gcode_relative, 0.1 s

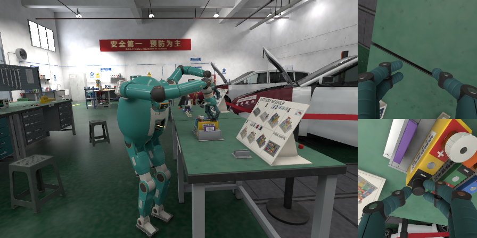R 538 79 138, 9 36 -93, -96 28 2, 19, tips 0 -18 146, 12 18 147, -12 18 147. L 308 554 202, 21 24 -95, -47 -83 -31, 50, tips 0 34 145, 12 -33 147, -12 -32 147. Base. Camera 1101 -1073 378, -58 79 -19, 81 59 -3

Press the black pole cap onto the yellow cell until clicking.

T1 G91 G1 X0.2 Y-0.8 Z3.0 A0.0 B0.0 C0.0 S26.6
T1 M100 (thumb) 0.0 -2.6 0.1
T1 M100 (index) 0.0 1.5 0.1
T1 M100 (middle) 0.0 2.4 0.0
T2 G91 G1 X0.0 Y0.0 Z0.0 A0.0 B0.0 C0.0 S49.7
